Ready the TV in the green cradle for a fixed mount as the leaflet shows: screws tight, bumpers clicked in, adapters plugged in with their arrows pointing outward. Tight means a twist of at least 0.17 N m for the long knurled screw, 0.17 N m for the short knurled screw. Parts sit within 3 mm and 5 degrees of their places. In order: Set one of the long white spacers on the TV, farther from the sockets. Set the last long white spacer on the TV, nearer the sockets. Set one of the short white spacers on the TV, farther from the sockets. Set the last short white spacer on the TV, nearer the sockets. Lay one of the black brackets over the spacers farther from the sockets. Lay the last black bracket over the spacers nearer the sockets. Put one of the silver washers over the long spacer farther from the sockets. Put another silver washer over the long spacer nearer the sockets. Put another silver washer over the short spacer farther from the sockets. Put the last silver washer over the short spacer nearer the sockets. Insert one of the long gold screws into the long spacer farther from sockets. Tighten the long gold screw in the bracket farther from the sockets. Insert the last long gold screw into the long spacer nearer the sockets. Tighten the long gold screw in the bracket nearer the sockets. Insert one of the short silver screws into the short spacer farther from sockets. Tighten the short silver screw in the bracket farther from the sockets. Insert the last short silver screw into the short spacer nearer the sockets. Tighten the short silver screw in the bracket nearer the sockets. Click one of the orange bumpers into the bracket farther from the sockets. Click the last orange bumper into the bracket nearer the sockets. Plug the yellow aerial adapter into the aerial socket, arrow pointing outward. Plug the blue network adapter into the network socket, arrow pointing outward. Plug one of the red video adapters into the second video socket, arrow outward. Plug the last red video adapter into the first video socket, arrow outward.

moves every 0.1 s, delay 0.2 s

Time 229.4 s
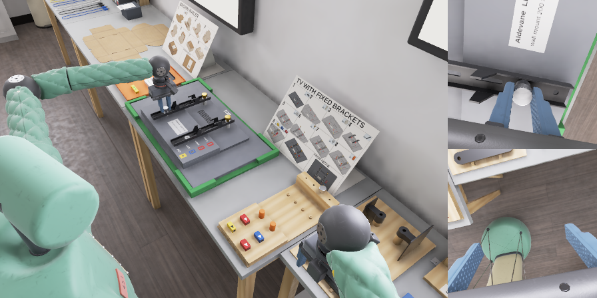C544 R554682334500600500554500416110e566657212 L437732557500600500406500466023e321672505

L500497498500556500500
L500497498500554500500
L500497498500555500500
L500497498500552500510
L500497498500532500508
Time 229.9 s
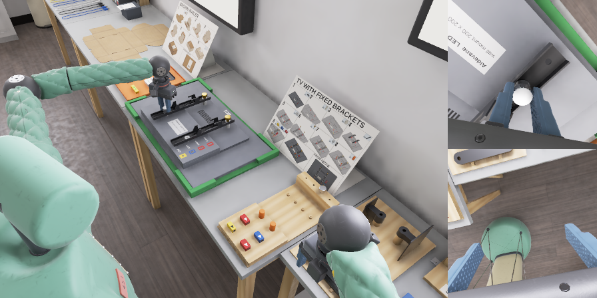C544 R554682334500600500554500416110e566657212 L437732557500600500423500564023e321672505

hold
hold
hold
hold
L500498499500497500500
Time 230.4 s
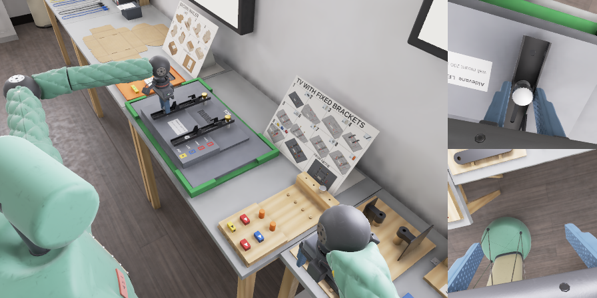C544 R554682334500600500554500416110e566657212 L437732557500600500443500582031e322672505

L500498499500478500500
L500498499500457500500
L499498499500446500500
L499499499500445500500
L500498498500446500500
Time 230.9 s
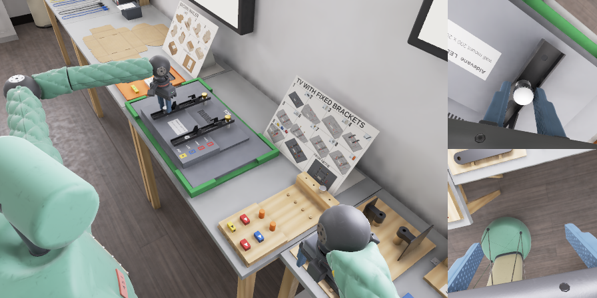C544 R554682334500600500554500416110e567657212 L437732557500600500414500551031e322672505

L500497498500445501500
L500498499500445501500
L500499499501447500500
L499498499501447500500
L499497499500446500500
